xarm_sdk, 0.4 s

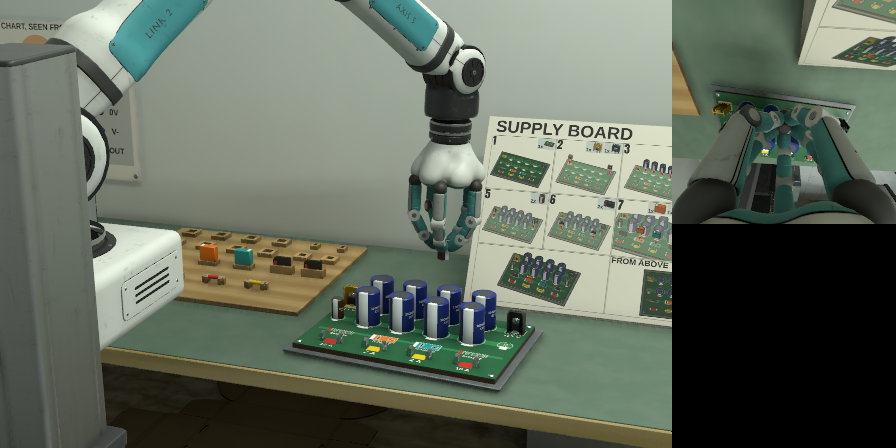R 583 -306 120, -2 4 -100, -78 -63 -1, 10, tips 0 -12 145, 13 -4 145, 8 12 146, -8 11 146, -12 -4 145. Base. Camera -863 -683 607, 89 34 -30, 35 -94 -1
arm.set_servo_cartesian([583.4, -306.1, 120.2, -179.4, 2.2, -51.1])
arm.set_gripper_position(55)
arm.move_thumb(0.0, -12.4, 145.0)
arm.move_index(12.8, -4.3, 145.1)
arm.move_middle(7.6, 11.5, 145.9)
arm.move_ring(-7.6, 10.8, 145.6)
arm.move_little(-11.8, -3.7, 145.2)
base.move(0.0, 0.0, 0.0)

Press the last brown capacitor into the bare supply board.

arm.set_servo_cartesian([514.3, -383.0, 114.3, -182.5, 4.0, -90.9])
arm.set_gripper_position(246)
arm.move_thumb(0.0, 22.9, 112.6)
arm.move_index(-31.2, 10.7, 91.1)
arm.move_middle(-19.4, -28.4, 88.9)
arm.move_ring(20.3, -28.0, 89.9)
arm.move_little(32.9, 10.4, 91.4)
